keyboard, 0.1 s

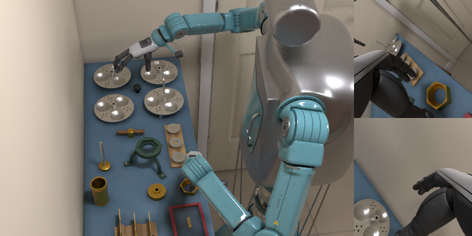R -157 1185 1394, -34 94 5, -89 -30 -34, 96, tips 15 -12 123, 21 106 124, 4 106 125. L 43 1293 1001, -15 98 10, -2 9 -100, 72, tips 15 -4 125, 21 -90 125, 4 -90 125. Base. Camera 1386, 0 72 70, 100 0 0

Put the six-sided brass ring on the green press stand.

L> d2 f2 w3 k1 e1
